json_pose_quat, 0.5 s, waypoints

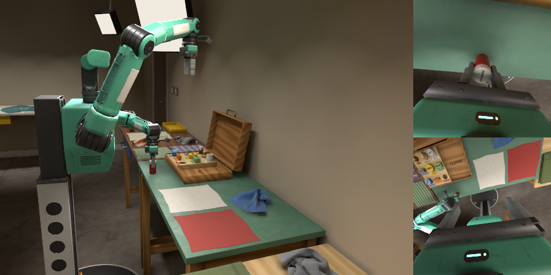R 499 -44 606, 0 0 -100, 0 -100 0, 110. L 360 256 57, -1 0 -100, 0 -100 0, 39. Base. Camera 151 -1482 648, 29 93 -24, 96 -29 3
{"right": {"position": [0.499, -0.044, 0.606], "rotation": [0.001, 1.000, 0.000, -0.001], "gripper": 0.110}, "left": {"position": [0.360, 0.256, 0.057], "rotation": [0.001, 1.000, -0.001, -0.003], "gripper": 0.039}, "base": [0.000, 0.000, 0.000]}

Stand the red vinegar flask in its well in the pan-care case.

{"left": {"position": [0.388, 0.260, 0.111], "rotation": [0.000, 1.000, -0.001, -0.004], "gripper": 0.034}}
